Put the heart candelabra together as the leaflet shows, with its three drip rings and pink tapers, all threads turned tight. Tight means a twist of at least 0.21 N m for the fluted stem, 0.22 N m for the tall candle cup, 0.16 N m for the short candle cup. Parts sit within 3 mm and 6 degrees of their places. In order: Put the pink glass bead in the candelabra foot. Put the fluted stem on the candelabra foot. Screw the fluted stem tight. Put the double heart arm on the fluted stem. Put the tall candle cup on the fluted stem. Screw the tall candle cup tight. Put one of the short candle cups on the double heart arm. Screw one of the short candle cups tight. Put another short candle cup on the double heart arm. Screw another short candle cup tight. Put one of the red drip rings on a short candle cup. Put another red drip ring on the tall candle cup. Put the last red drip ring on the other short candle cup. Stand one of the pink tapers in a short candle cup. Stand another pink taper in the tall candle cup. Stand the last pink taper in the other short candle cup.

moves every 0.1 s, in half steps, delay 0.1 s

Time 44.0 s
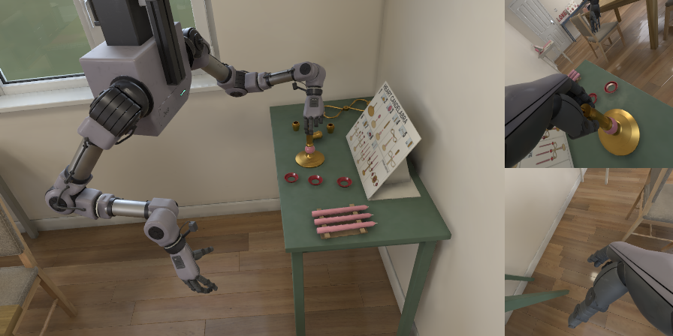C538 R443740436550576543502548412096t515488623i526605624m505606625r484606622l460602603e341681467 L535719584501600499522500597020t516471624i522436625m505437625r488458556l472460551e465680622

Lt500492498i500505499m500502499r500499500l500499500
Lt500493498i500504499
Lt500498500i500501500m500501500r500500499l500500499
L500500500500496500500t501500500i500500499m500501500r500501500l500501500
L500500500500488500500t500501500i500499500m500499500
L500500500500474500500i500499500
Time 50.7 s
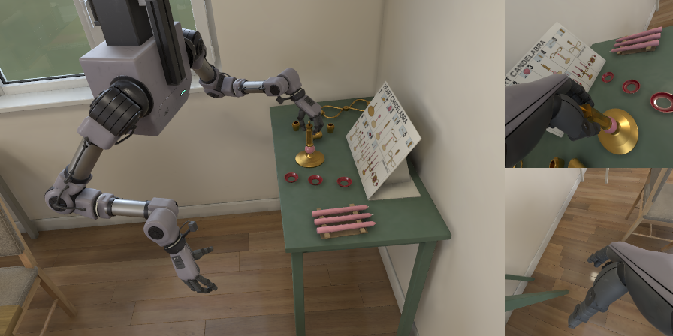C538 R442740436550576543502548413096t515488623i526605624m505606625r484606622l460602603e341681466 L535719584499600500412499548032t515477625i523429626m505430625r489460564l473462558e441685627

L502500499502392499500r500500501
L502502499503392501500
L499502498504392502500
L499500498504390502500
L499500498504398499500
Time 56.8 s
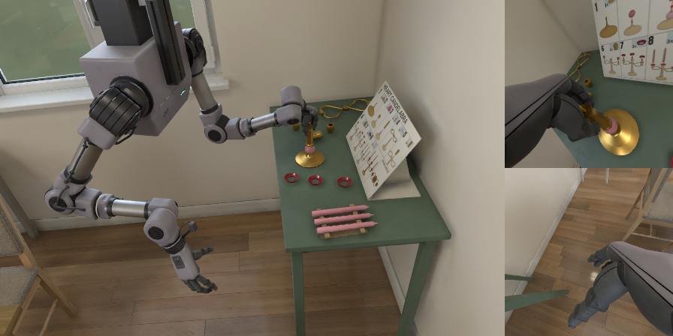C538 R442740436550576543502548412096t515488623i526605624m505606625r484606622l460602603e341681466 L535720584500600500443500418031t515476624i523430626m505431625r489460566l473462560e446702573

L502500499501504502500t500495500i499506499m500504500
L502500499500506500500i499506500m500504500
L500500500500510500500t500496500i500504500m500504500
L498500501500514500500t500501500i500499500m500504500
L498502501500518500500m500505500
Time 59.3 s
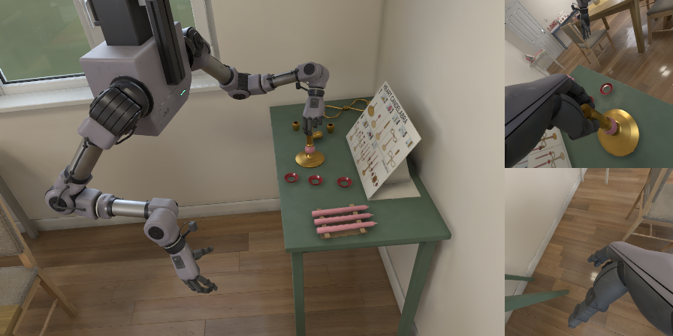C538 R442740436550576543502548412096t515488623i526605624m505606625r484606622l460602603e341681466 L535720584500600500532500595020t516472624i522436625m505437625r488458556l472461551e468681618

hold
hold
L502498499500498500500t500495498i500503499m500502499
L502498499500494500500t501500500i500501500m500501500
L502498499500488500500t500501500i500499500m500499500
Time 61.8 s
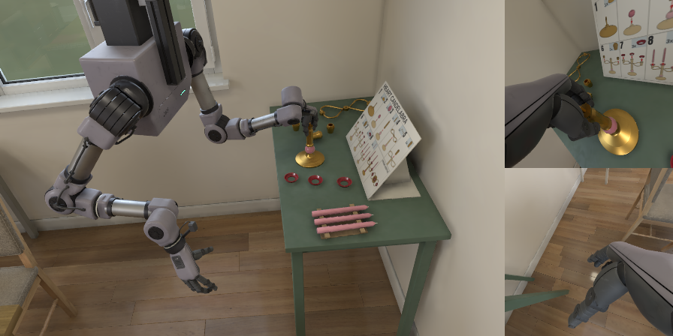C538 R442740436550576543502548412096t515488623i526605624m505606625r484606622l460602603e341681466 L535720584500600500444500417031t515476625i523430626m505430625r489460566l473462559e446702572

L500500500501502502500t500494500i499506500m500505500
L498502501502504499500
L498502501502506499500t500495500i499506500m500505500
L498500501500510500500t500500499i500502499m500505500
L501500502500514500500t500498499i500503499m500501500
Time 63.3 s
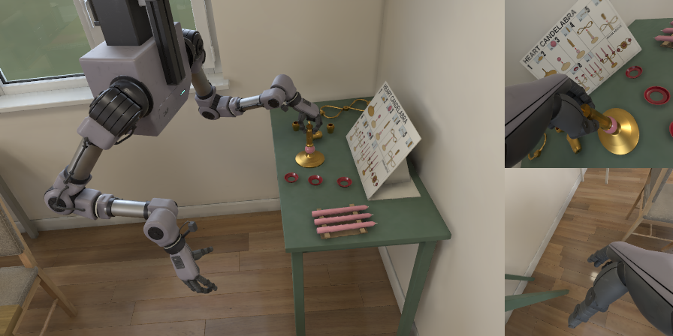C538 R442740436550575543502549413096t515488623i526605624m505606625r484606622l460602603e341681466 L535720584499600502402499518020t515471625i522436625m505436625r489460559l473462555e437694612

L501500502497600502500r500499498l500499498
L501500502497600502500
L501500502497596502500
L501498502497596502500r500499499l500499498
L501498502498598501500
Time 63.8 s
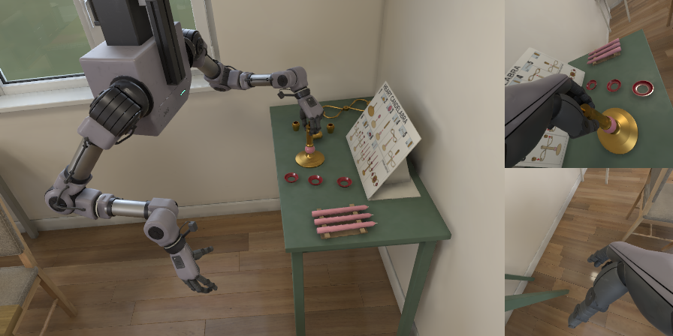C538 R442740436550575543502548413096t515488623i526605624m505606625r484606622l460602603e341681466 L535720584499600502454498589020t515471625i522436625m505436625r488459557l472461552e450677633

L503500501498600501500
L502498499498594501500
L502498499498560501500
L502498499499524503500
hold
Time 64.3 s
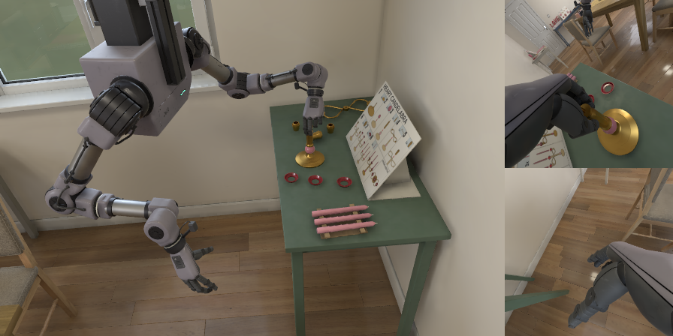C538 R443740436550576543502548412096t515488623i526605624m505606625r484606622l460602603e341681467 L535720584500600500531500595020t516471625i522436625m505436625r488458556l472460550e467681619

hold
L502498499500498500500t500491498i500505499m500503499
L502498499500494500500t500497500i500502500m500501500
L502498499500488500500t500501500i500499500m500499500
L502500499502476499500
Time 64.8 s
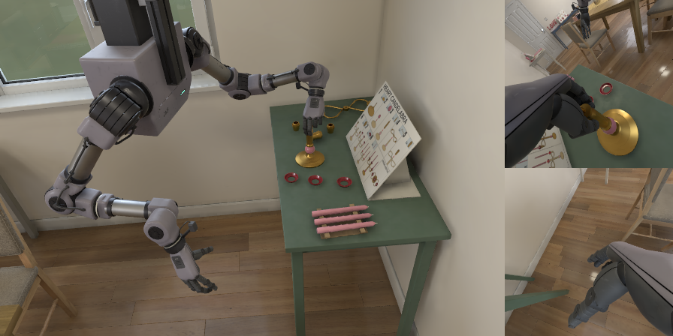C538 R442740436550576543502548412096t515488623i526605624m505606625r484606622l460602603e341681466 L535720584499600500531500595021t515472625i522436626m505436625r488458556l472460550e468681618

L500500500502442499500i500499500m500499500
L498502501500410500500t500500499i500499500m500499500
L498502501499398498500t500502500i500497500m500497500
L500500500499394498500t500504500i500495500m500496500r500501503l500501503
L499500498499392498500i500496499m500496500r500501505l500501504
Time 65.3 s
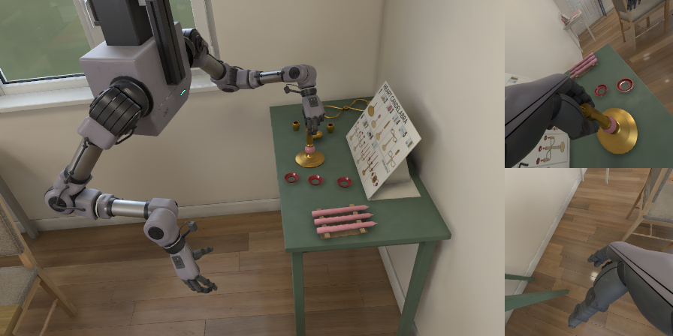C538 R442740436550575543502549413096t515488623i526605624m505606625r484606622l460602603e341681466 L535720584499600502472498596025t515473624i522433626m505434625r488458556l472460550e455678631

L499500498501392497500t500502500i500499500m500498500r500501505l500501504
L498500497501396497500r500501506l500501505
L501500497501392497500i500501500r500501505l500501504
L500502500502390496500l500501504
L500500500503392498500
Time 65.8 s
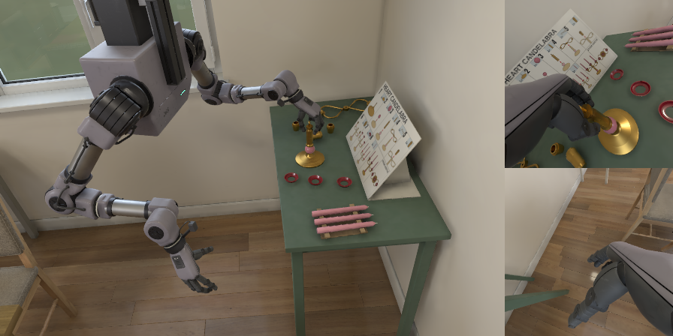C538 R442740436550576543502548412096t515488623i526605624m505606625r484606622l460602603e341681466 L535720584499600500405499530032t515477625i523430626m505430625r489460564l473462557e438690619

L498502501503390501500r500500501
L499502498503394501500
L499500498503392501500
L499500498504400502500
L501500497504438502500
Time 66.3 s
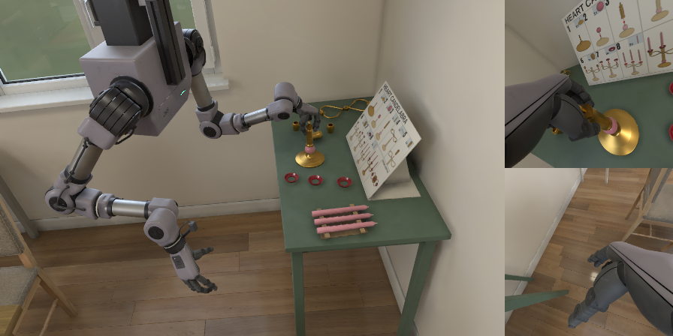C538 R442740436550576542502548412096t515488623i526605624m505606625r484606622l460602603e341681467 L535720584500600499423500436032t515477625i523430625m505430625r489460566l473462559e441702580

L499500498503474501500
hold
hold
L502500499501502502500t500497500i500502500m500501500
L503500501501504502500t500494500i500505500m500505500
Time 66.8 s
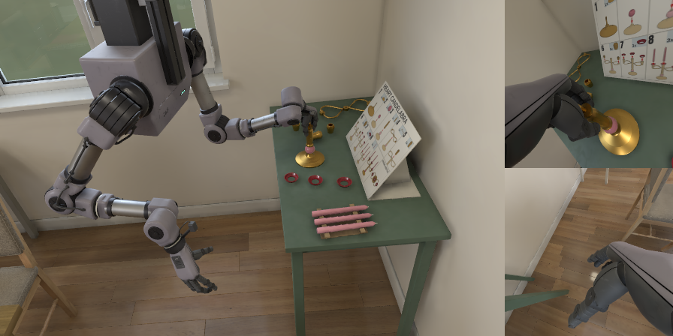C538 R442740436550576543502548412096t515488623i526605624m505606625r484606622l460602603e341681466 L535720584500600500444500417032t515477625i523430625m505430625r489460566l473462559e445702572

L501502502500508500500
L498502501500510500500t500494500i500505500m500505500
L498500501500514500500t500500499i500505500m500505500
L500500500500518500500i500501500m500505500
L500500500500532500500t500494498i500502499m500501499
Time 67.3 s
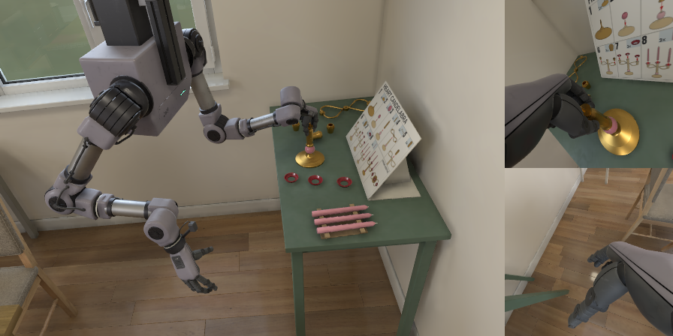C538 R442740436550576543502548412096t515488623i526605624m505606625r484606622l460602603e341681466 L535720584499600501437500422022t515473625i522435626m505436626r489460566l473462559e444702574

L499500498498548501500t500488498i500504499m500501499r500500498l500500498
L500500500498568501500r500500497
L501500502498588501500m500503498l500500497
L501500502500598500500t501491498i500506498r500500497
L501500502497598499500t501489497m500504498r500500497l500500498
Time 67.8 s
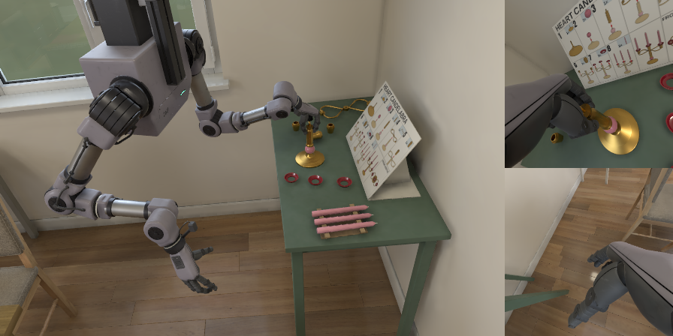C538 R442740436550576543502548413096t515488623i526605624m505606625r484606622l460602603e341681466 L535720584499600501407499464021t515471625i522435626m505436625r489460563l473462557e438701589

L500500500497600499500t501488497l500500498
L500500500498598501500t501487497i500506498r500500497l500500498
L500500500497598502500m500504499l500499498
L500500500497598502500t501488497r500499497l500499498
L500500500496596501500l500499498
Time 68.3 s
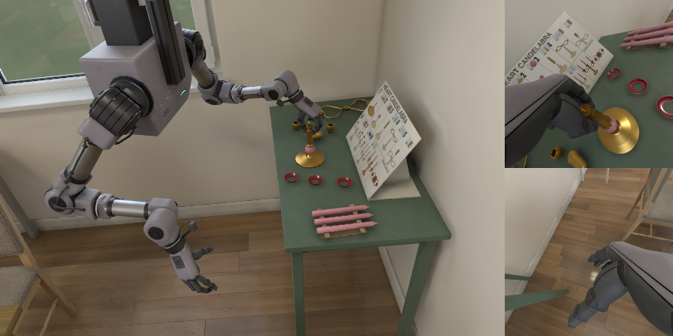C538 R442740436550575543502549413096t515488623i526605624m505606625r484606622l460602603e341681466 L535720584499600502415498553020t515471624i522435625m505436625r489460559l473462554e441685626

L502500499496598501500
L502500499497596502500i499507498r500499499l500499498
L502500499498598501500
L500500500498598501500
L500498500499594503500
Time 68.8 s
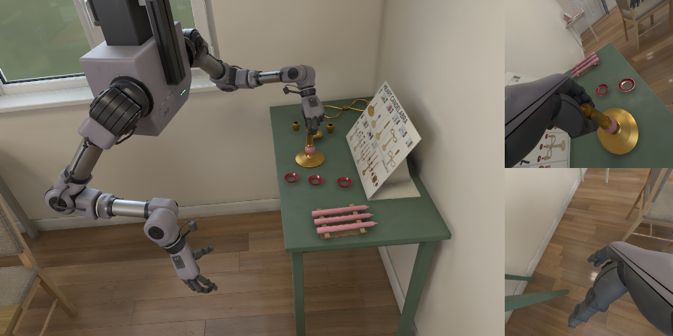C538 R442740436550576543502548412096t515488623i526605624m505606625r484606622l460602603e341681466 L535720584500600501488499599020t515471624i522435625m505437625r488458557l472460551e458678629

L501498497499558503500
hold
hold
hold
L499500498501498502500t500491498i500505499m500503499r500499499
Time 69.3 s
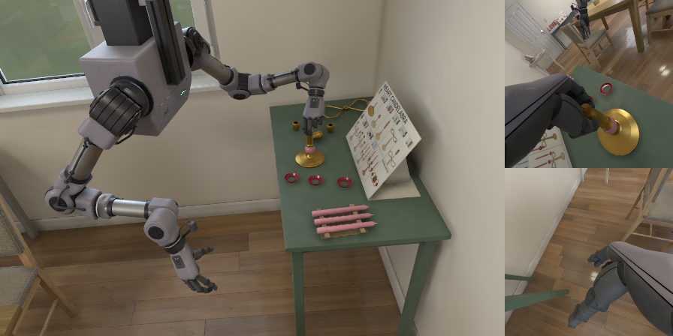C538 R442740436550576543502548412096t515488623i526605624m505606625r484606622l460602603e341681466 L535720584500600500532500595020t516471625i522435625m505437625r488458557l472460551e468681618

L500500500501494502500t500497500i500502500m500501500r500499500
L500500500501486502500t500501500i500499500m500499500r500501500
L500500500501474502500r500501501
L500500500502442499500i500499500m500499500
L498502501502412499500t501500500i500499500m500499500
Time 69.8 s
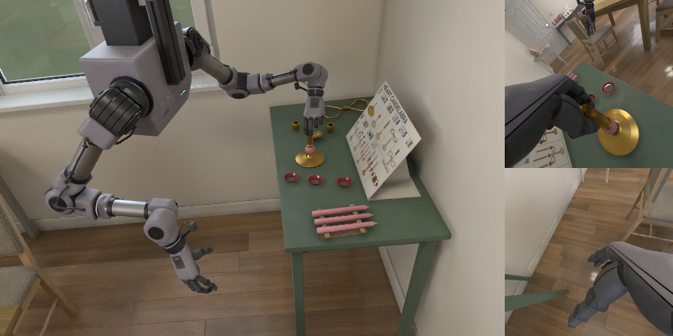C538 R442740436550576543502548412096t515488623i526605624m505606625r484606622l460602603e341681466 L535720584499600500522500597023t515473625i522434625m505436625r488458557l472460551e466681620

L497502502500396500500t501502500i500497500m500497500
L499500498499392498500t500504500i500495500m500496500
L501500497501394497500m500496500
L501500497501394497500i500499500r500501502l500501502
L499500498501392497500m500499500r500501505l500501504
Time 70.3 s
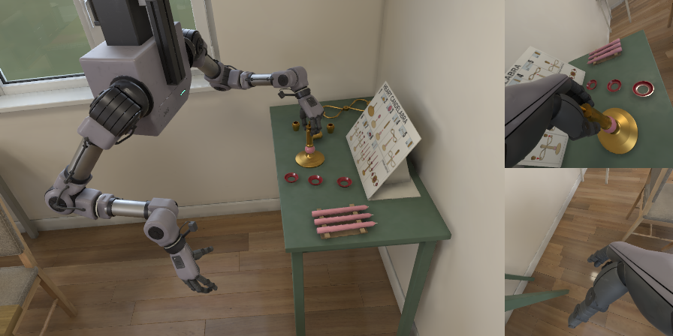C538 R442740436550575543502548413096t515488623i526605624m505606625r484606622l460602603e341681466 L535720584498600501438498578031t516476625i523429626m505431625r488458557l472460551e447679633

L500500500501392497500r500501505l501502505
L502500499502392496500t500499500r500501506l500501505
L502500499503390498500l500501504
L499500498503390501500r500500503l500500503
L500500500503392501500l500500502
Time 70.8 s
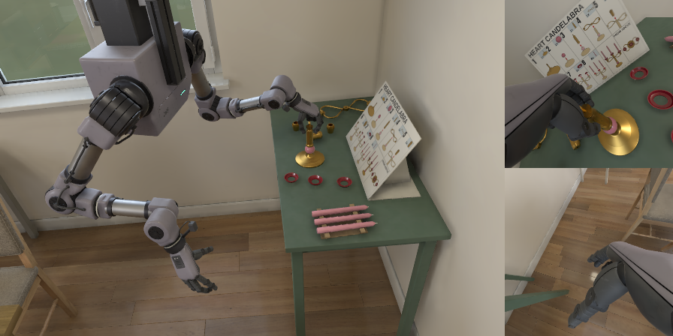C538 R442740436550576543502548412096t515488623i526605624m505606625r484606622l460602603e341681467 L535720584499600499400499491032t515476625i523430625m505430625r489460564l473462557e437698602

L500500500504392499500r500500501
L499500498506400501500
L499498498503436501500
L500498500503476501500
L498500501
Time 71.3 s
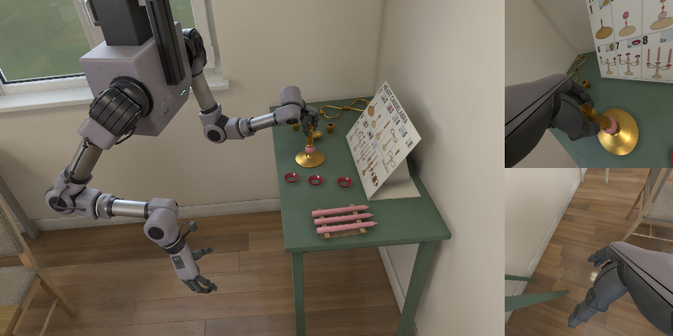C538 R443740436550576542502548412096t515488623i526605624m505606625r484606622l460602603e341681467 L535720584500600500441500419031t515476625i523430625m505430625r489460566l473462559e445702573

hold
Lt500497500i500502500m500502500
L500502500t500493500i499505500m500505500
L500502500500504500500i499505500m500505500
L500502500499506498500t500494500i499506500m500505500
